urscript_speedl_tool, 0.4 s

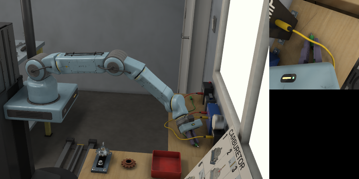R 275 783 1168, 39 64 -66, -87 2 -50, 12. Base. Camera 799, 1 42 91, 100 -2 0

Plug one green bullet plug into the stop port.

speedl(in_tool([-0.006, 0.000, -0.019, 0.03, 0.00, -0.03]), a=5)
rq_move(255)
set_base([0.000, 0.000, 0.000])
